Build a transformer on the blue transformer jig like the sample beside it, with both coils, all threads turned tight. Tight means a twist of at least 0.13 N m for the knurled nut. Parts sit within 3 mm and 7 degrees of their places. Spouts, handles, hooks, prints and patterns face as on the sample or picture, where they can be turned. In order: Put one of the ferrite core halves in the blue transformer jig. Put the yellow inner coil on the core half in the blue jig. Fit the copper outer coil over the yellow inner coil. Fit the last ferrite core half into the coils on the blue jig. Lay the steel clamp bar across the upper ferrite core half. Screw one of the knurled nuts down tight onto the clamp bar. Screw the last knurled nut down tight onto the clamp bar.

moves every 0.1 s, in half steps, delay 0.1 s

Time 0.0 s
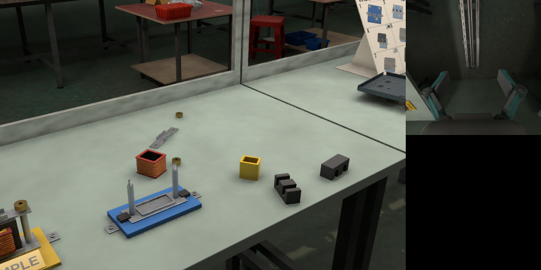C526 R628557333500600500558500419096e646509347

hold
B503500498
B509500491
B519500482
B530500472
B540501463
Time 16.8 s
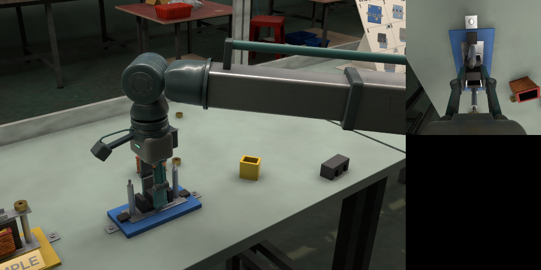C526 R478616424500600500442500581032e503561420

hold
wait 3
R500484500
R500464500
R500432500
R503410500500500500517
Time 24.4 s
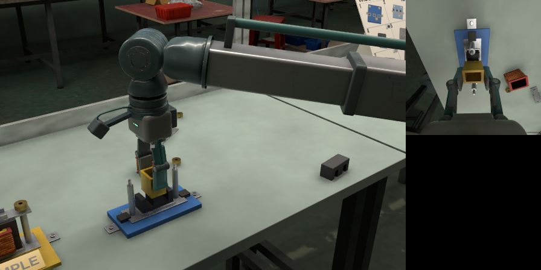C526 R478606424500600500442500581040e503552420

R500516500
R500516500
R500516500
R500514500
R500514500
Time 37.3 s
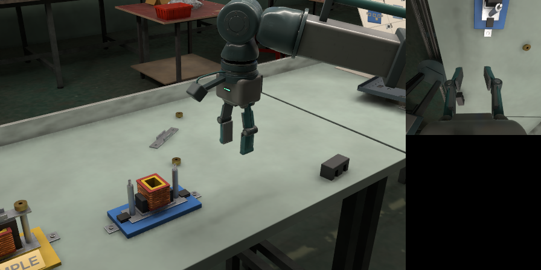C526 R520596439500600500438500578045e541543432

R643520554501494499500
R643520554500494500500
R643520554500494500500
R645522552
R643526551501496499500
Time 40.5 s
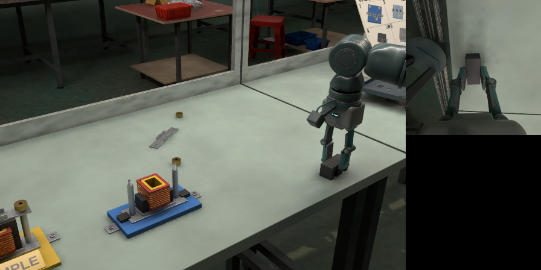C526 R572617459500600500432500573029e594562446

R470450488
R440440478500502500500
R408436466
R385438457500504500500
R371444452500504500500
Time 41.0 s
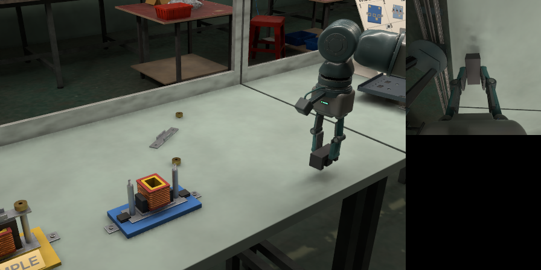C526 R563608455500600500432500574029e587556444

R364448451499506501500
R359454449499506501500
R358454448499506501500
R359456446500506500500
R359458446500506500500
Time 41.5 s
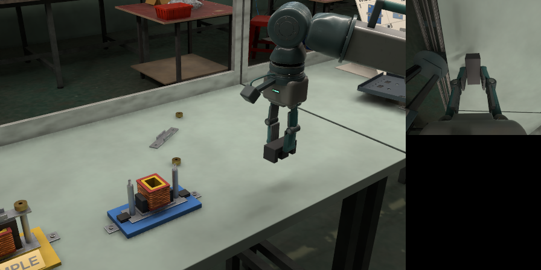C526 R537599446500600500435500576029e563547438

R361458448500506500500
R359458449499506501500
R358456448499506501500
R358456448499506501500
R359460446500506500500
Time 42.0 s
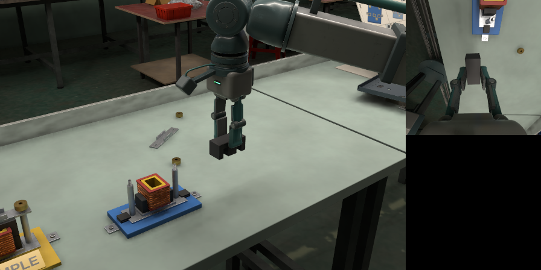C526 R510591436500600500438500579029e536540431

R359468446500506500500
R365484449500506500500
R375502453
R405530466
R436552477
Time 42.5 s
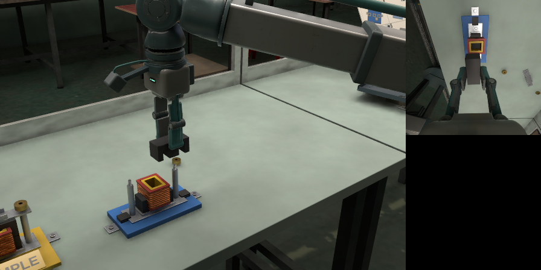C526 R484587426501600500441500581029e510535423

R467564488
R486562494
R496542499
R500524500
R500508500500502500500
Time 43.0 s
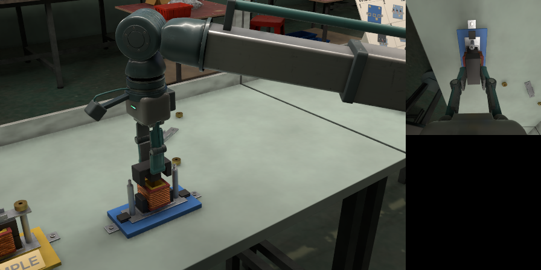C526 R478598424500600500441500581029e502545420

hold
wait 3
R503498500
R503502500
R503506500
R503510500
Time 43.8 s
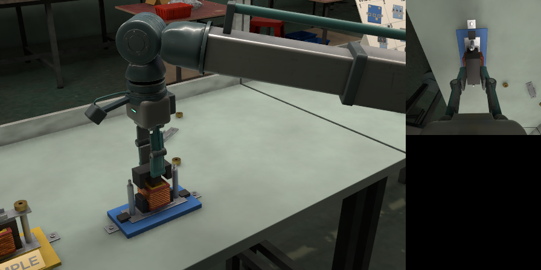C526 R478599424500600500442500581029e502546420

R501510499
R501512499
R500512500
R500512500
R500512500
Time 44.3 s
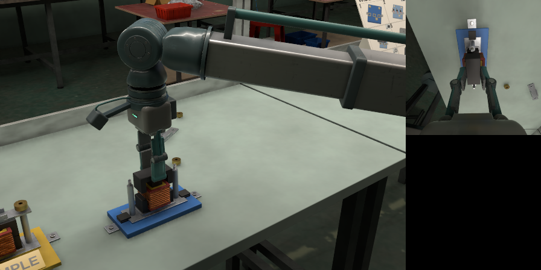C526 R478602424500600500442500581029e503548420

R500510500
R500510500
R500510500
R501510501
R503508500
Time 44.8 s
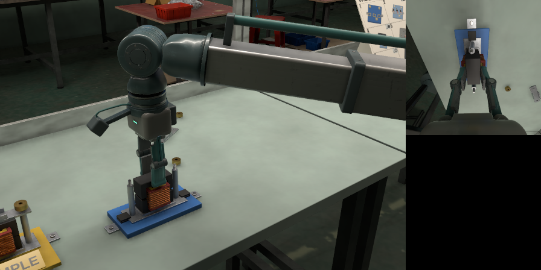C526 R478605424500600500442500581029e502551420

hold
R500506500
R500498500
hold
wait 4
R500500500500500500511
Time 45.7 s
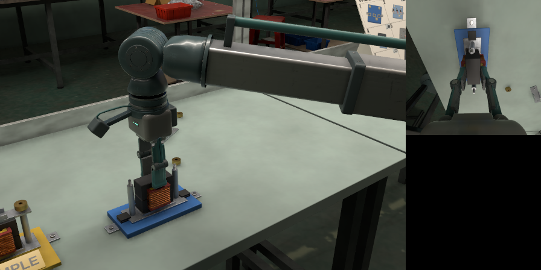C526 R478605424500600500442500581029e503551420

hold
hold
hold
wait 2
R500484500
R500468503500498500500
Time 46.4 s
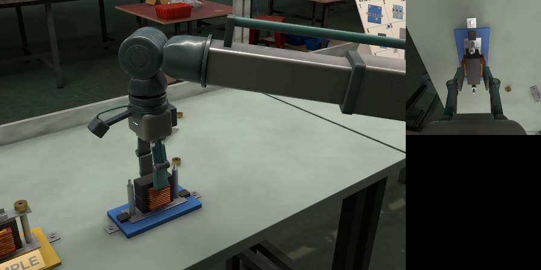C526 R478605424500600500442500581040e503551420

R500452517500496500500
R499446538500492500500
R498456574500488500500
R497470603500482500500
R497488626500478500500
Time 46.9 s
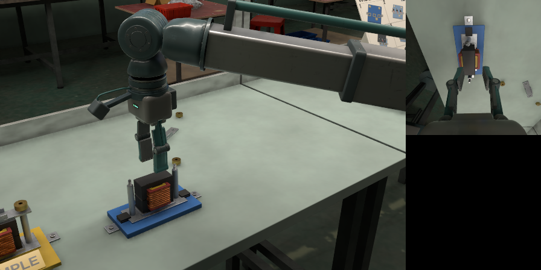C526 R478598428500600500439500580040e502544424

R497504637500474500500
R497516643500470500500
R497524643500468500500
R497528643500468500500
R497528643500468500500
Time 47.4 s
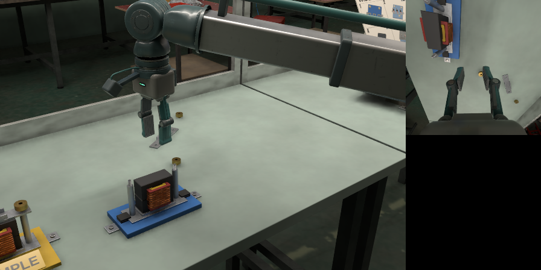C526 R478598454500600500427501568040e501544447

R497530643501468501500
R497530643501468501500
R499534641501470501500
R499536639500474500500
R499542627500478500500
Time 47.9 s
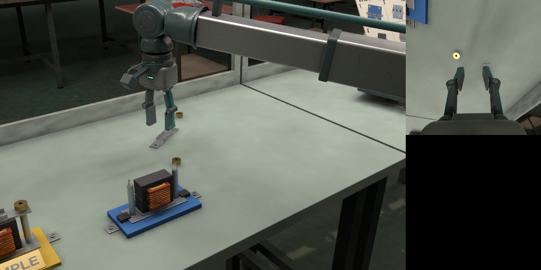C526 R477604481500600500414500551040e500549472

R497548612500482500500
R498550582500486500500
R499546550
R500532525
R500518508503498500500
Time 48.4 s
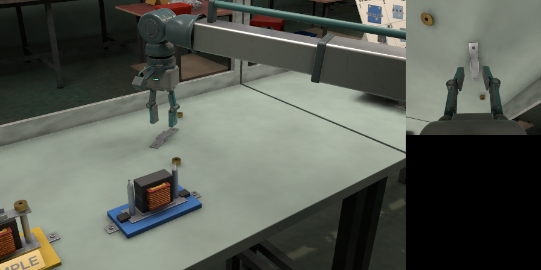C526 R477612501500600499408500540040e499557490

hold
hold
R500502500500500500500
hold
R500502500
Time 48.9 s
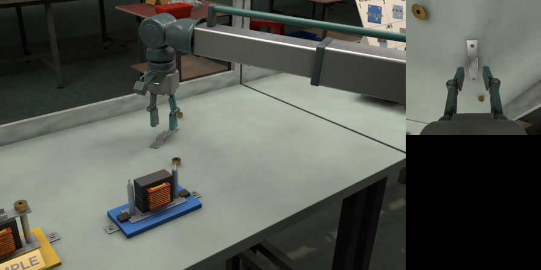C526 R477614502500600500408500539040e499559491

R500514500
R500528500
R500540500
R500542500
R500530500
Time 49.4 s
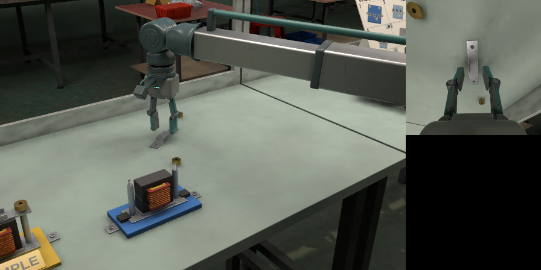C526 R477618502500600500408500539040e499562491

R499518499
hold
R500502500500500500460
hold
R500500500
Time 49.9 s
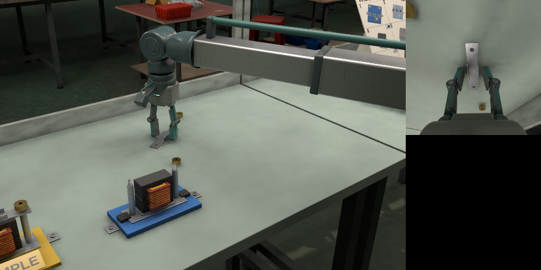C526 R476622502500600500408500539040e499566491

hold
hold
hold
hold
hold
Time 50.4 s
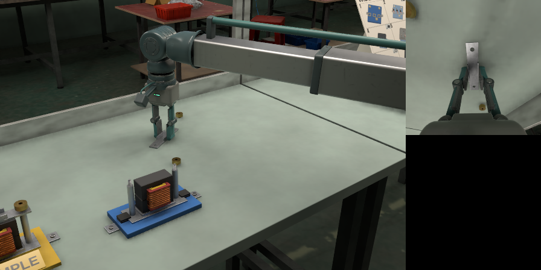C526 R476622502500600500408500539022e499566491

R500486497500498500500
R500470492500492500500
R501450467500474500500
R502440438500452500500
R503440411500428500500
R503444397500412500500
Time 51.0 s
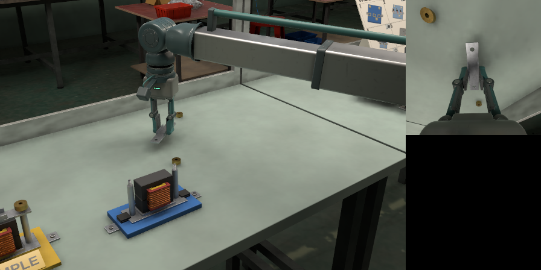C526 R477615497500600500403500525022e499561487

R503454394500402500500
R502460395500400500500
R502466401500398500500
R502468404500398500500
R502472407499396499500
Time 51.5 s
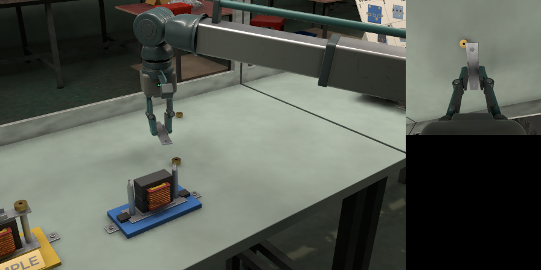C526 R477606477500600500407500463022e500552469

R502472407499396499500
R502472409500396500500
R502472409500396500500
R502472409500398500500
R502474407499398499500
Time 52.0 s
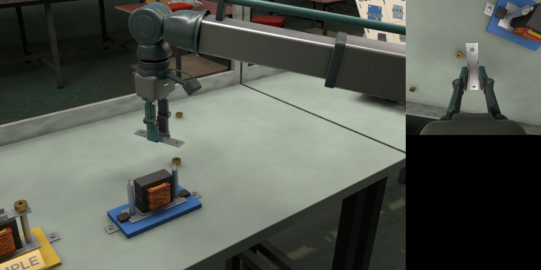C526 R477601459500600500452500412022e501548453

R502474404499398499500
R502472401497398500500
R502472392499398501500
R502474387499400501500
R502484387500410500500
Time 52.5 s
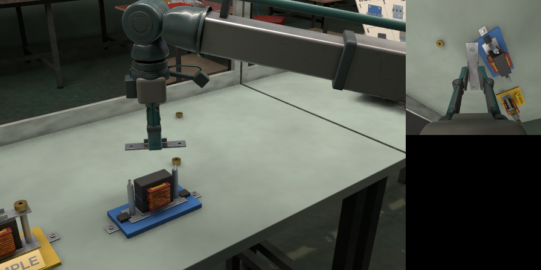C526 R478596440500600500518500402022e502543437

R502496395500424500500
R502514424500446500500
R501524453500466500500
R501524479
hold
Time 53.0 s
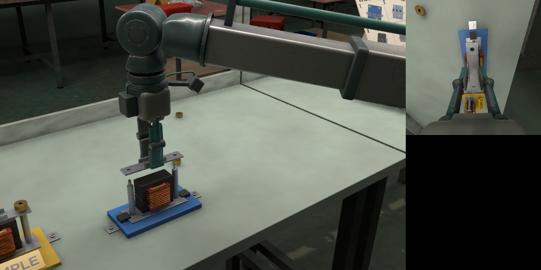C526 R478597424500600500557500418022e502543421

hold
hold
R500500500
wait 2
R501504499
R500508497
R500512497
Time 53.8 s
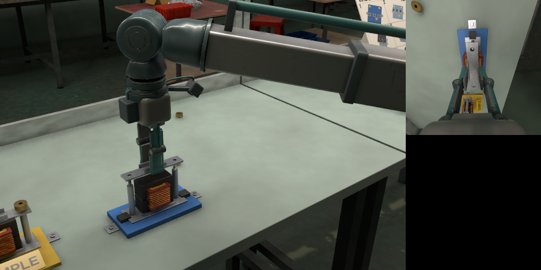C526 R478598424500600500558500419022e502545420

R499512499
R500514500
R500514500
R500516500
R500516500
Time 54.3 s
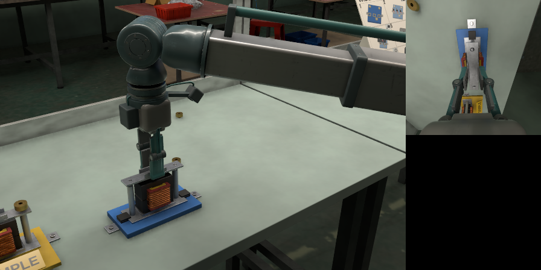C526 R478601423500600500558500419022e502547420

R500514500
R500512500
R500508500
hold
R500500500
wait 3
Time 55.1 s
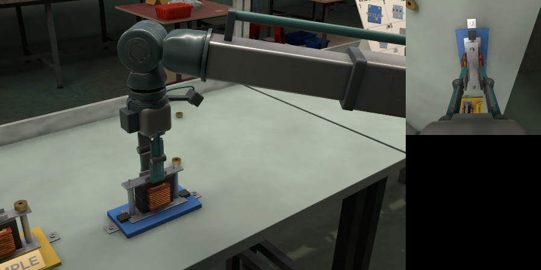C526 R478602423500600500558500419022e503549420

hold
hold
R500500500500500500512
hold
hold
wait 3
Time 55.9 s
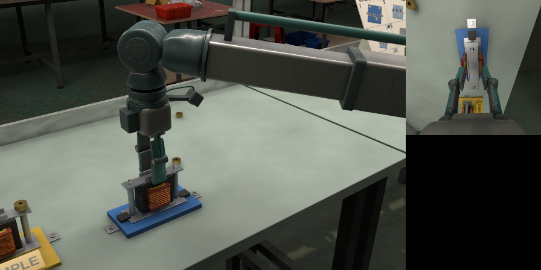C526 R478602423500600500558500419034e503549420

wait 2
R500486500
R500470506500498500503
R502462524500496500500
R502462549500490500500
R505474586500484500500
